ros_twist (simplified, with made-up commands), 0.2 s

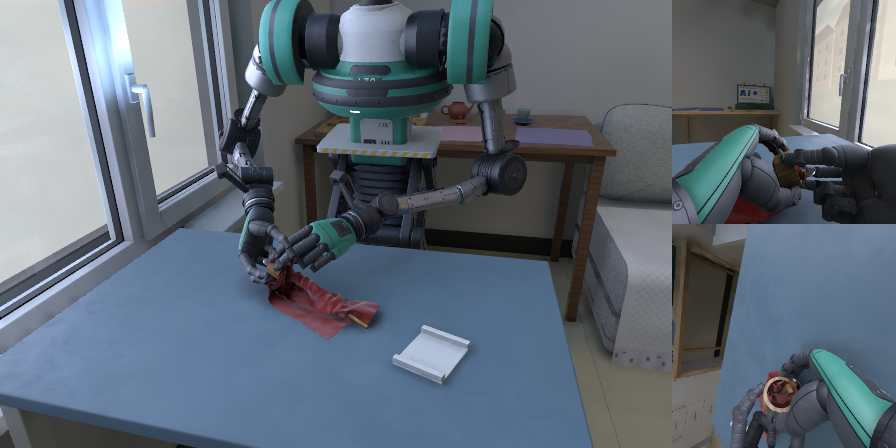R 446 -91 68, 54 83 -14, 46 -43 -77, 45, tips 15 15 124, 24 75 125, 6 75 126, -10 43 56, -22 42 51. L 447 -76 70, 39 -72 -58, -87 -7 -49, 49, tips 15 -15 125, 24 -78 126, 6 -79 126, -10 -40 66, -21 -39 60. Base. Camera 1180 264 478, -88 -29 -39, -30 95 -3

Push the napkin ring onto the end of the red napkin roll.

right_twist: {linear: {x: 0.000, y: 0.000, z: 0.000}, angular: {x: 0.00, y: 0.00, z: 0.00}}
right_gripper: {position: 0.030}
right_thumb: {thumb_x: 0.000, thumb_y: 0.000, thumb_z: 0.000}
right_index: {index_x: 0.000, index_y: 0.000, index_z: 0.000}
right_middle: {middle_x: 0.000, middle_y: 0.000, middle_z: 0.000}
right_ring: {ring_x: 0.000, ring_y: 0.000, ring_z: 0.000}
right_little: {little_x: 0.000, little_y: 0.000, little_z: 0.000}
left_twist: {linear: {x: 0.000, y: 0.000, z: 0.000}, angular: {x: 0.00, y: 0.00, z: 0.00}}
left_gripper: {position: 0.033}
left_thumb: {thumb_x: 0.002, thumb_y: -0.042, thumb_z: -0.005}
left_index: {index_x: -0.004, index_y: 0.014, index_z: -0.004}
left_middle: {middle_x: -0.001, middle_y: 0.029, middle_z: -0.007}
left_ring: {ring_x: 0.000, ring_y: 0.001, ring_z: -0.010}
left_little: {little_x: 0.002, little_y: 0.000, little_z: -0.010}
cmd_vel: {linear: {x: 0.000, y: 0.000}, angular: {z: 0.00}}
